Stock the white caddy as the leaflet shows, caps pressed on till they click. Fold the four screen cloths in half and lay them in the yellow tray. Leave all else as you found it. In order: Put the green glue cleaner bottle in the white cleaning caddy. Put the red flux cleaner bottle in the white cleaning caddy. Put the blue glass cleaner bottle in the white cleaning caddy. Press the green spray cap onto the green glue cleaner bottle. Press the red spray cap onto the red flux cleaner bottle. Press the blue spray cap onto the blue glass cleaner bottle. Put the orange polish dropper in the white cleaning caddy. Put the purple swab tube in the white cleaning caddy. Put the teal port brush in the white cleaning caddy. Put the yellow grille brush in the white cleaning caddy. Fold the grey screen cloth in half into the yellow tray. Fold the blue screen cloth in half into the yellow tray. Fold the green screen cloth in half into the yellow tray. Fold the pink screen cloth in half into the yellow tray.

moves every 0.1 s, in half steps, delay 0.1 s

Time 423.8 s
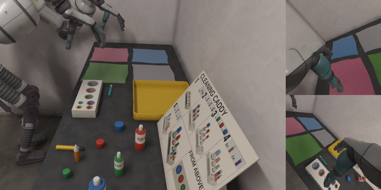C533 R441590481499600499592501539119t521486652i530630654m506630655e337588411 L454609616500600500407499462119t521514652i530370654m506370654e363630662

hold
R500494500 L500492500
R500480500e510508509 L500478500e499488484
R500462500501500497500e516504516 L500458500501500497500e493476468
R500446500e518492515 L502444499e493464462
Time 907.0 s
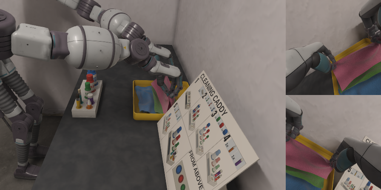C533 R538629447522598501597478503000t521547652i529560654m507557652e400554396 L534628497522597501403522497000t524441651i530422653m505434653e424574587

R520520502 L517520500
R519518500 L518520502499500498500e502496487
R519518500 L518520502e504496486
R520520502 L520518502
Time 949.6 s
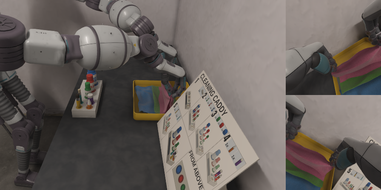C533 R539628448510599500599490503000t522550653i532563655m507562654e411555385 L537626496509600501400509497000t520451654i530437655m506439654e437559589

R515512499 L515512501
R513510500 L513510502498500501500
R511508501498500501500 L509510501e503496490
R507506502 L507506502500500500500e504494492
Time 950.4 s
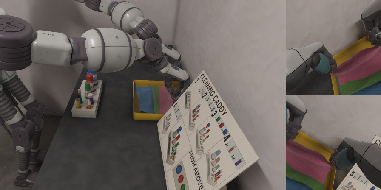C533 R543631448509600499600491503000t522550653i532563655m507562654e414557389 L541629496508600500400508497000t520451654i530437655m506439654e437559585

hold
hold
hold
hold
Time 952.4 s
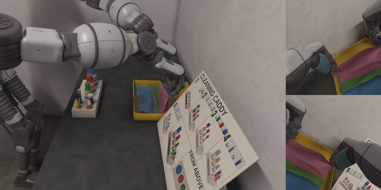C533 R536625447510599501599490503000t522550653i532563655m507562654e410554383 L535623497509600500400509497000t520451654i530437655m506439654e437558591

R489494499 L483498500
R489494499 L483498500499500498500e498496513
R489494499 L483498500499500498500
R489494499499500498500 L483498500
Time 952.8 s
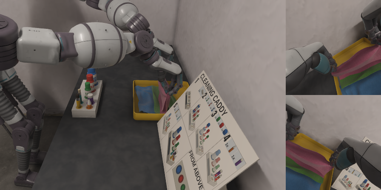C533 R534624447511599501599489503000t522550653i532563655m507562654e408554382 L532623497511599500401511497000t520451654i530437655m506439654e436558593

R489496499 L482502498500500500500
R494502500 L489506499499500498500
R498504501502500499500 L494512500501500497500
R500508500501500497500 L496516501
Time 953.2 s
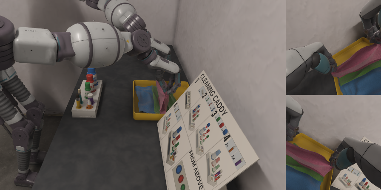C533 R533624447512599500599488503000t522550653i532563655m507562654e407554380 L529623497512599500401512497000t520451654i530437655m506439654e436559595

R499510498 L497514499
R498508501 L498512501499500498500
R500508500499500498500 L498514501
R503508501 L501514502499500498500
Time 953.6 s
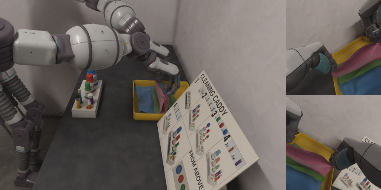C533 R533626447513599501599487503000t522550653i532563655m507562654e406555380 L528626497513599501401513497000t520451654i530437655m506439654e435561595

R504508501 L504512501
R506508500501500497500 L506514500501500497500
R506510498 L506514500
R506510498 L506514500499500498500
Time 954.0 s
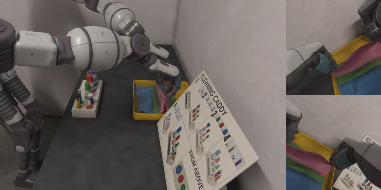C533 R533628447514599501599486503000t521550653i532563655m507562654e406556381 L529629497514599501401514497000t520451654i530437655m506439654e434562594

R506506500499500498500 L508508499
L504506501499500498500
hold
hold
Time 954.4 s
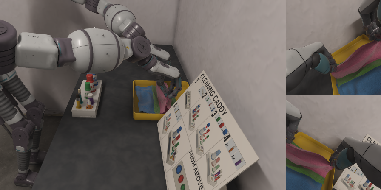C533 R534629447515599501599485503000t521550653i532563655m507562654e407557382 L531631497515599500401515497000t520451654i530437655m506439654e434564594

hold
hold
R506504500 L506502500e505492496
R511508502 L513504500
R515508501 L516504499
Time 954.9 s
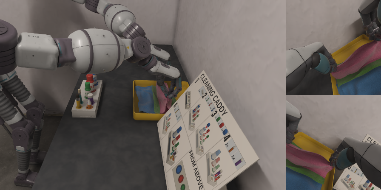C533 R535629447515599501599485503000t521550653i532563655m507562654e407557382 L532631497515599501401515497000t520451654i530437655m506439654e435563593

R515508499 L515506499
R515508499 L515504499
R513508502499500498500 L515504501
R513508502m500491495e510498509 L515504501
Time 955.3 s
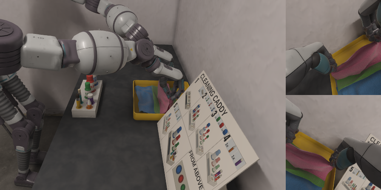C533 R539631447515599501599485503000t521550653i532563655m507562654e409558385 L535632497515599501401515497000t520451654i530437655m506439654e435563591

R513508502 L515504501
R515508499 L515506499
R513514500 L514510497
R511514501 L515510499
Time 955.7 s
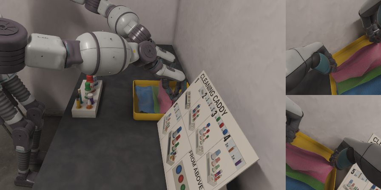C533 R541633448515599500599485503000t521550653i532563655m505562653e411558387 L538634496515599501401515497000t520451654i530437655m506439654e435563588

R511512501 L513508502
R511512501 L513508502
R511512501 L513508500
R512512498 L513508500
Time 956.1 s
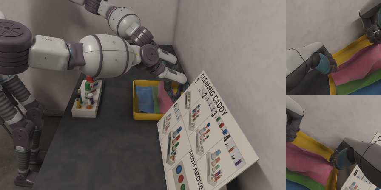C533 R544636448516599501599484503000t521550653i532563655m505562653e413560389 L541636497515599501401515497000t520451654i530437655m506439654e435564586

R511512501 L513510500
R506508500
hold
hold
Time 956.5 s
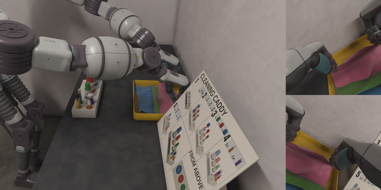C533 R545638447516599500599484503000t521550653i532563655m505562653e414561390 L543637496515599500401515497000t520451654i530437655m506439654e435564584

hold
hold
hold
R506506500 L506504500
R511510501 L511506501
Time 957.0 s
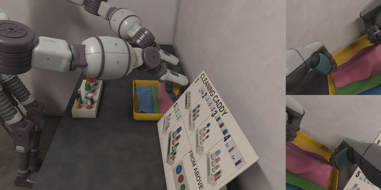C533 R545638448516599500599484503000t521550653i532563655m505562653e414561391 L543637497515599500401515497000t520451654i530437655m506439654e435564584

R511512501 L513508500
R512510498 L515508501
R513510500 L515508499
R511510501 L513508500
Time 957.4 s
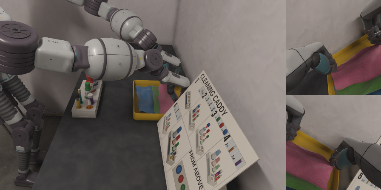C533 R548640448516599500599484503000t521550653i532563655m505562653e415562393 L546638497515599500401515497000t520451654i530437655m506439654e435565581

R509510501 L511508501
R509508501 L509508501501500497500
R508508499 L508510499e502496493
R508510499 L509510501
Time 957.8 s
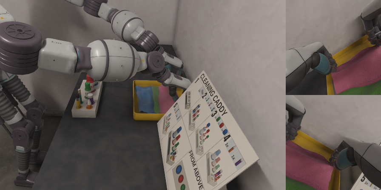C533 R550642448516599501599484503000t521550653i532563655m505562653e416562395 L548640497516599501401516497000t520451654i530437655m506439654e435565579

R508510499 L509508501
R509508501 L508506499
hold
R503502501
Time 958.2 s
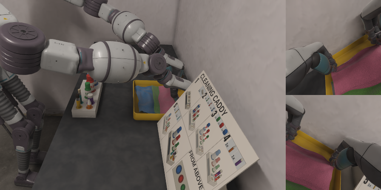C533 R551644448516599501599484503000t521550653i532563655m505562653e418563397 L550642497516599501401516497000t520451654i530437655m506439654e436565577

hold
hold
L500502500
hold
R500502500t503524489i497484492m501495497 L500502500t505472488i499518492m501505497
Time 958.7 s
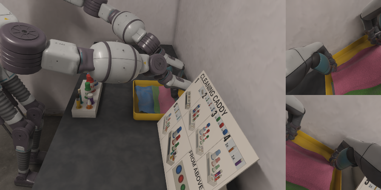C533 R552644448516599500599484503000t521550653i532563655m505562653e418564397 L550642497516599501401516497000t520451654i530437655m506439654e436565577

R500504500t501506496i498503499m501507500 L500504500t503492495i500499499m500493499
R500506500t501488500i499515500m501513500 L500506500t502510499i500486500m500483501
R502506499501500497500t501483501i500517501m500515501 L502506499t502515500i501483500m500485501
R504504499t501481502i500515500m500515502 L504504501499500498500t502518501i500483499m500485501
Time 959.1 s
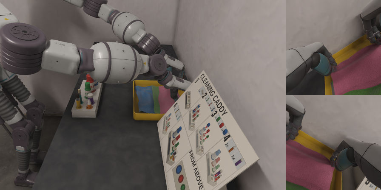C533 R552645448516599500599484503000t521550651i530569655m506568653e418564397 L550643497516599501401516497000t520451652i530432655m506431653e436565577

R506504498501500497500t500491501i500507500m500509501 L504504501499500496500t500509501i500492500m500493501
R506502500501500496500t500498500i500501499m500504500 L505504502501500496500t500502500i500498500
R507502502 L507502502501500496500i500501500
R507502502499500496500t500501500 L506502500501500496500
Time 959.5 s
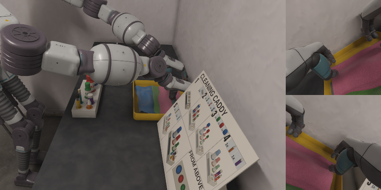C533 R553646448518598501598482503029t521533653i530582655m506582654e418565398 L551644497518598501402518497029t522467653i530417655m506418655e435566576

R506500500501500496500 L506502500501500496500
R504500501501500496500e500498500 L504500501
R504494499501500496500 L504496499499500496500
R503488501501500496500 L502490499499500496500
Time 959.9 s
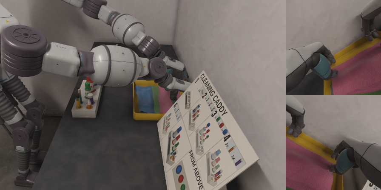C533 R554646448521598501598479503028t521534653i530582654m506582654e418565398 L552644497521598501402521497028t522466653i530418654m506418655e435566576

R498490501499500496500 L498488501501500496500
R500484500499500496500 L500480500501500496500
R499478498501500496500 L500478500501500496500
R497474499501500496500 L497476499501500496500
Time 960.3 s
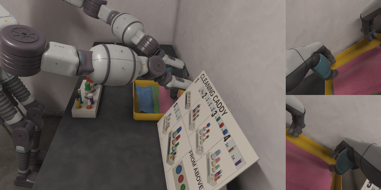C533 R554643448524597501597476503028t521534653i530582654m506582654e417565397 L553641497524597501403524497028t522466653i530418654m506418655e435566577

R494470500501500496500 L494472500501500496500
R492466501500500494500 L493466498500500494500
R491468499500500494500 L492466501500500494500e503484522
R489468499500500494500 L489466499500502494500
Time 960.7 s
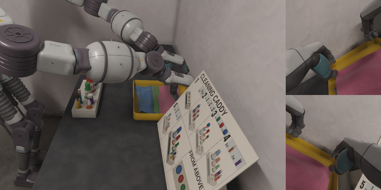C533 R553636448528596501596472503028t521534653i530582654m506582654e414564393 L552634497528596501404528497028t522466653i530418654m506418655e436564582

R487464500500500494500 L487464500500500494500
R483466500500500494500 L485466499501500496500
R483466500502500493500e485488475 L485464499500500494500
R490472501e492488484 L491472499
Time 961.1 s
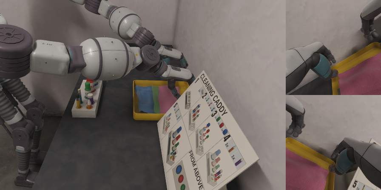C533 R551629448533595501595467503028t521534653i530582654m506582654e410563388 L549626497533595501405533498028t522466653i530418654m506418655e436562587

L496490501
hold
R502502499
hold
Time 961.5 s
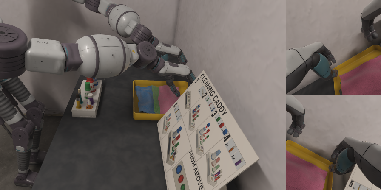C533 R550626448534594502594466503028t521534653i530582654m506582654e410562387 L548624497534594501406534497028t522466653i530418654m506418655e436562588

hold
hold
L497498499
hold
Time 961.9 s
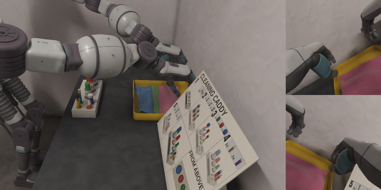C533 R550626448534594502594466503028t521534653i530582654m506582654e410562387 L548624497534594501406534498028t522466653i530418654m506418655e436562588

L500500500
hold
hold
R491494499t500497500i500503500m500503500 L492492501t500503500i500497500m500497499
R483486500498500501500t500494500i500507500m500506500 L484486501t500506500i500494500m500494499
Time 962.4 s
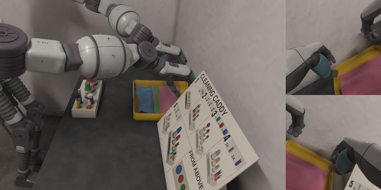C533 R550626448534594502594466503028t521534653i530582654m506582654e409562387 L548624497534594501406534497028t522466653i530418654m506418655e436562589

R475476496499500503500t500491500i500509500m500509500 L475476502501500502500t500509500i500491500m500491500
R469470496t500490500i500510500m500510500 L469472502499500504500t500511500i500490500m500490500e502482523
R467470497499500504500t500489500i500511500m500511500 L467468503499500504500t500511500i500489500m500489500e503480527
R465472497t500489500i500511500m500511500 L467470503t500511500i500489500m500489500e500484525
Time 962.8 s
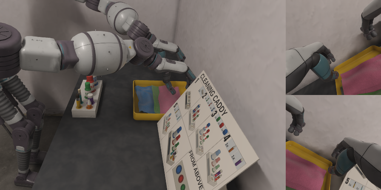C533 R544621447533594501594467503049t521523653i530593654m506593654e406559382 L542619497532595501405533497050t522477653i530407655m506407654e436559594

R465474497499500504500t500488500i500511500m500511500 L467474503499500504500t500511500i500489500m500489500
R466470495t500488500i500511500m500511500 L467472503t500511500i500489500m500489500
R465472495499500504500t500489500i500511500m500511500 L465474502501500504500t500511500i500489500m500489500
R463478496t500489500i500511500m500510500 L462478500501500504500t500511500i500489500m500489500
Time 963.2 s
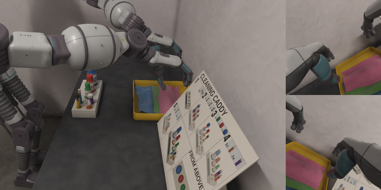C533 R537615446531595500595469503079t521509653i530608654m506608654e402556377 L535613498531595500405531497078t521491653i530392655m506392654e435557599

R463476496t500489500i500510500m500510500 L463476502t500511500i500490500m500489500
R461480497501500504500t500489500i500510500m500511500 L463478502499500504500t500511500i500490500m500489500e498486520
R461480497t500489499i500509500m500511500 L460480501t500511500i500490500m500490500e500486517
R461480497499500503500t500490498i500510499m500511500 L460480501t500510499i500494500m500490500e500490517
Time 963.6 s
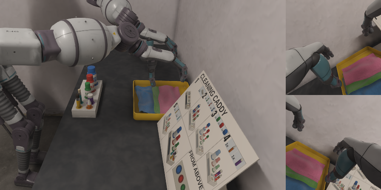C533 R530611446529596500596471503103t521496654i530620655m506620654e398554373 L527609498529596500404529497103t521504653i530380655m506380654e435556602

R458484495499500503500e478480478 L458486502i500495499e497496516
R458482495 L460482501501500504500i500497499
R460478495501500502500 L460478501
R459486497 L460484501
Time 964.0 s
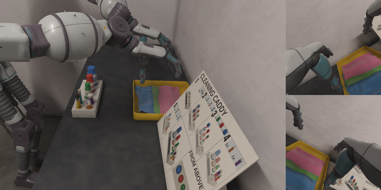C533 R520605445528596500596472503119t521486652i530630653m506630654e392549367 L518604499528596501404528497119t521513652i530371654m506370655e434554607

R465486497499500504500 L465486502
R472486497 L470486500501500502500
R478490497 L478490499e502492506
R483494500 L485494501e503492503
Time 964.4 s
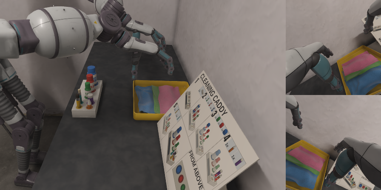C533 R513603444527596500596474503119t521486652i530630653m506630654e388547364 L510601499527596501404527498119t521513652i530372654m506370655e433554609

R493496498 L492496501e501494502
hold
hold
hold
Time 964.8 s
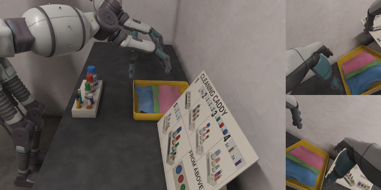C533 R511602444526596500596474503119t521486652i530630653m506630654e387547364 L509600499527596501404527498119t521513652i530372654m506370655e433553609

hold
R500498500
hold
R500498500
hold
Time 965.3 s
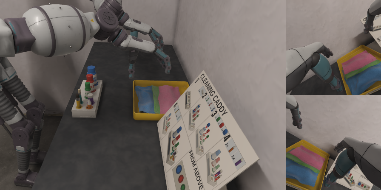C533 R511602444526597500597474503119t521486652i530630653m506630654e387547364 L509600499527596501404527498119t521513652i530372654m506370655e433553609

hold
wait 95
R489494498 L490494501
R475488496 L476488504
R461480497501500497500 L462480507
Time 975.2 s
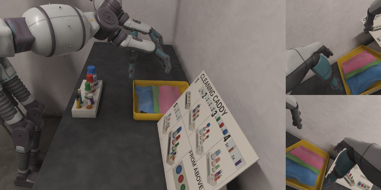C533 R510602444526597500597474503119t521486652i530630653m506630654e386546363 L508600499527596501404527498119t521513652i530372654m506370655e433553610

R450478496 L452478508499500498500
R447476495501500497500 L448476508e496492518
R449478494 L449476507499498498500e497488516
R451478494499500498500 L452476508e496490514
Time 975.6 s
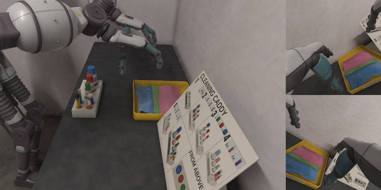C533 R500596443528596501596472502119t521486652i530630653m506630654e377542358 L498595501528596500404528497119t521513652i530372654m506370655e432552615

R451476494 L452478508502500499500e496494514
R449476494 L450478509502500499500e498494513
R449476494501500497500 L452476508e498492511
R456478494 L458476508499500498500e497492510
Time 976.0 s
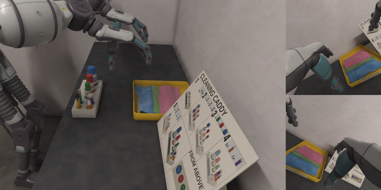C533 R490592442529596500596471503119t521486652i530630653m506630654e371539355 L488591502529596500404529497119t521513652i530372654m506370655e431551617

R463482496 L464480506
R472490497 L472488503
R482492498500498500500 L482490502
R491496499
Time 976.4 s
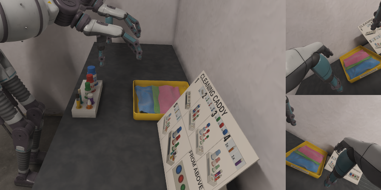C533 R482587441531595501595469502119t521486652i530630653m506630654e364535352 L480586504531595500405530497119t521513652i530372654m506370655e430550619

L498500501502500499500
L500500500
hold
hold
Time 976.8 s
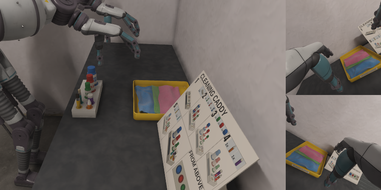C533 R481587441531595501595469503119t521486652i530630653m506630654e363535351 L479586504531595501405531497119t521513652i530372654m506370655e430550619

hold
R500502500
hold
hold
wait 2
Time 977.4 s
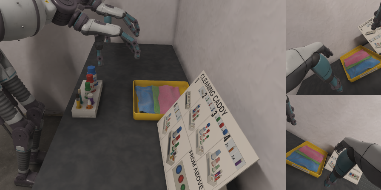C533 R481587440531595501595469503119t521486652i530630653m506630654e363535351 L479586504531595501405531497119t521513652i530372654m506370655e430550619

hold
hold
hold
hold
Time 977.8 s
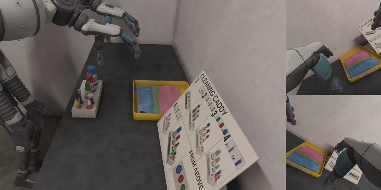C533 R481587441531595501595469503119t521486652i530630653m506630654e363535351 L479586504531595501405531497119t521513652i530372654m506370655e430550619

hold
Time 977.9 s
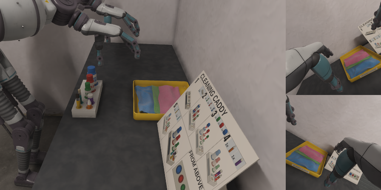C533 R481587441531595501595469503119t521486652i530630653m506630654e363535351 L479586504531595501405531497119t521513652i530372654m506370655e430550619

hold
hold
hold
hold
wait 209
done
